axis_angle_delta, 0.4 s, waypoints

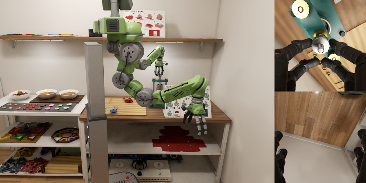R 378 -423 1014, 0 0 -100, 0 100 0, 126, tips 18 -74 147, 18 74 147, -18 74 147, -18 -74 147. L 572 484 1101, -1 0 -100, -78 -62 1, 24, tips 19 20 146, 18 -20 146, -18 -8 142, -18 10 142. Base. Camera -232 -1230 1522, 31 90 -30, 95 -32 1

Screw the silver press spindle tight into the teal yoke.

right position: 0.1 0.0 0.0
left position: 1.6 0.5 0.0; rotation: -0.01 0.00 -1.00 52.5; gripper: 0.7; thumb: -0.1 -3.8 -2.3; index: 0.0 5.1 -3.7; middle: 0.0 3.7 -2.7; ring: 0.0 -3.8 -2.7
base: 0.0 0.0 0.0
